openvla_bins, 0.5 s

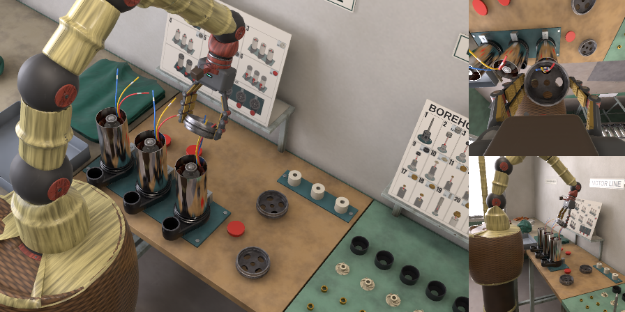R -86 -80 1763, -26 84 47, 79 46 -40, 96. Base. Camera 1594, 4 -68 -73

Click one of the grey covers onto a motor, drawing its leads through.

117 149 131 154 143 118 162 128 128 128
